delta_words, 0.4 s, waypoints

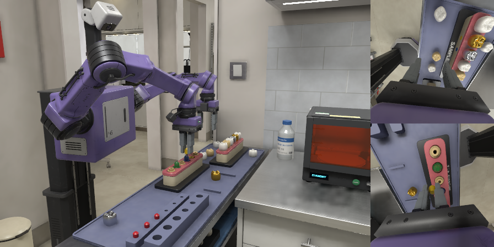R 3 323 1063, -1 100 -1, -89 0 45, 17. L 98 307 1368, 0 100 0, 89 0 -45, 55. Base. Camera 445, 0 21 98, 100 1 0

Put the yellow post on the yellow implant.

R right 20 down 17 away 86 tipaway 0 close 17 L right 0 tipaway 0
